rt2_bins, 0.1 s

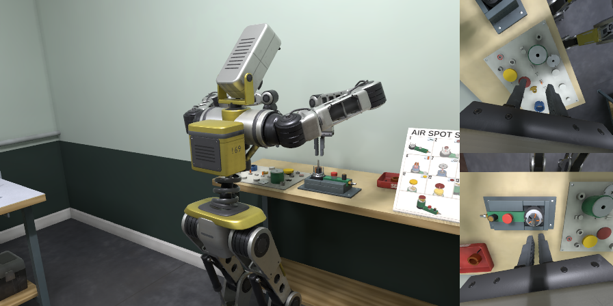R 410 -113 138, 0 -1 -100, -29 96 -1, 10. L 370 99 157, 0 0 -100, -78 62 0, 41. Base. Camera -975 -908 536, 71 67 -23, 67 -74 -6

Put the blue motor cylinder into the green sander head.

0 128 128 120 128 128 128 232 128 128 128 128 128 128 161 128 128 128
